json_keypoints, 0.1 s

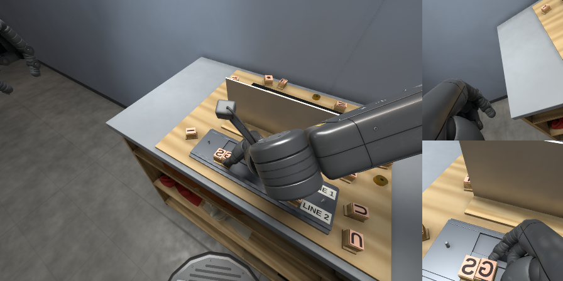R 392 -3 910, 12 49 -86, 88 -46 -14, 14, tips 15 27 124, 15 67 125, 7 45 62, -10 43 56, -22 41 51. L 391 398 1106, 0 0 -100, -98 17 0, 25, tips 15 -19 124, 15 -75 125, 6 -43 74, -10 -40 66, -21 -39 59. Base. Head 7 42. Camera 147 11 1271, 63 9 -77, 12 -99 -2
{"right": {"points": [377.9, -62.6, 1012.9, 377.2, 4.6, 912.1, 407.2, -11.1, 907.2], "thumb": [14.8, 26.8, 124.0], "index": [14.8, 66.8, 124.8], "middle": [6.6, 45.1, 62.3], "ring": [-10.2, 43.4, 55.7], "little": [-21.9, 41.4, 50.8]}, "left": {"points": [391.5, 397.9, 1226.2, 369.0, 401.8, 1106.3, 413.1, 394.1, 1106.1], "thumb": [15.4, -19.3, 124.3], "index": [15.3, -75.2, 124.9], "middle": [6.1, -43.2, 74.1], "ring": [-9.8, -40.3, 66.1], "little": [-21.1, -39.3, 59.4]}, "base": [0.0, 0.0, 0.000], "head": [0.120, 0.739]}

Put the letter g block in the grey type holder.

{"right": {"points": [370.0, -58.7, 1011.6, 380.8, 3.2, 908.9, 398.4, -6.0, 907.1], "thumb": [15.7, 36.1, 121.9], "index": [16.1, 58.2, 122.5], "middle": [6.7, 44.4, 63.1], "ring": [-10.3, 43.7, 55.4], "little": [-21.5, 41.4, 50.8]}, "left": {"points": [391.5, 398.3, 1226.0, 368.8, 402.2, 1106.1, 413.2, 394.4, 1105.9], "thumb": [15.7, -19.5, 124.3], "index": [15.3, -75.1, 124.9], "middle": [6.1, -43.0, 74.3], "ring": [-9.9, -40.5, 66.1], "little": [-20.9, -39.5, 59.1]}, "base": [0.1, 0.2, 0.000]}
